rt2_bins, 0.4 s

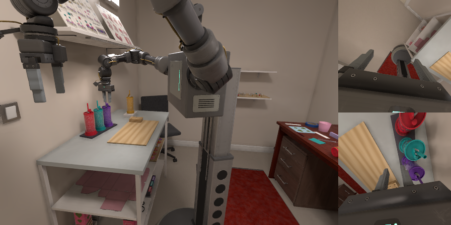R 523 -507 1095, 0 -1 -100, 85 -52 0, 32. L 548 320 1300, 0 0 -100, 0 -100 0, 110. Base. Camera 350 805 1380, -22 -93 -28, -98 22 2

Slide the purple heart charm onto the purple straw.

0 91 126 139 128 128 128 181 128 128 128 128 128 128 0 128 128 128
